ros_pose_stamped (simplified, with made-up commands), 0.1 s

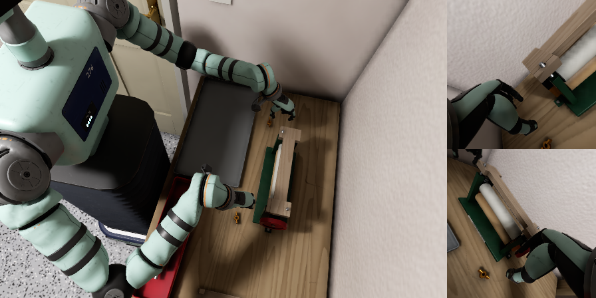R 476 -113 948, 0 0 -100, 98 20 0, 23, tips 12 15 105, 13 64 106, 5 36 62. L 563 232 916, 0 0 -100, -100 -3 0, 27, tips 13 -14 105, 13 -71 105, 5 -36 62. Base. Camera 454 -355 1795, -7 44 -90, 98 19 2
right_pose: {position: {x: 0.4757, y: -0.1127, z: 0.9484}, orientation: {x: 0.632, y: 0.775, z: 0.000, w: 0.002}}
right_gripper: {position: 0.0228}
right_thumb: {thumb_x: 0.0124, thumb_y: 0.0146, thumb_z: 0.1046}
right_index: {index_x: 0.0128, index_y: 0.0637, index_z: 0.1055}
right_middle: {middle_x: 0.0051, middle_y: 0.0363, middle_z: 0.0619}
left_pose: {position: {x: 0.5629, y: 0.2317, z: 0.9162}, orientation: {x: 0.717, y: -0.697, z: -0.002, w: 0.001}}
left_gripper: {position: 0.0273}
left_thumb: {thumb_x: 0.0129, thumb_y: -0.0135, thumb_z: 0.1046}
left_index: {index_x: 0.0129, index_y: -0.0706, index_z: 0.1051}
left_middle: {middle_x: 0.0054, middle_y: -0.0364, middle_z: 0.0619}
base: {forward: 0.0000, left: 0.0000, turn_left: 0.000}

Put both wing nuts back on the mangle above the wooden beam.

right_pose: {position: {x: 0.4718, y: -0.1136, z: 0.8960}, orientation: {x: 0.625, y: 0.781, z: -0.001, w: -0.001}}
right_gripper: {position: 0.0232}
right_thumb: {thumb_x: 0.0128, thumb_y: 0.0150, thumb_z: 0.1041}
right_index: {index_x: 0.0132, index_y: 0.0630, index_z: 0.1050}
right_middle: {middle_x: 0.0051, middle_y: 0.0365, middle_z: 0.0614}
left_pose: {position: {x: 0.5498, y: 0.2568, z: 0.8755}, orientation: {x: 0.732, y: -0.682, z: -0.003, w: -0.001}}
left_gripper: {position: 0.0213}
left_thumb: {thumb_x: 0.0129, thumb_y: -0.0149, thumb_z: 0.1045}
left_index: {index_x: 0.0129, index_y: -0.0621, index_z: 0.1052}
left_middle: {middle_x: 0.0055, middle_y: -0.0364, middle_z: 0.0620}
base: {forward: 0.0001, left: 0.0000, turn_left: 0.000}
